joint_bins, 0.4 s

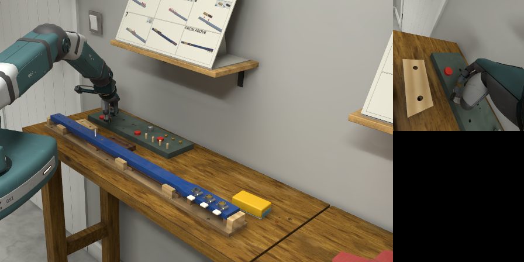R joints -93 70 54 19 0, 8 759 895, 0 0 -100, -5 100 0, 2, tips 18 34 106, 19 58 108, 6 44 69. Torso joints 709. Base. Camera 682 -700 1547, -21 89 -39, 97 25 5

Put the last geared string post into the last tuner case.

129 112 141 131 127 0 128 128 128 128 127 128 128 128 124 128 128 128 128
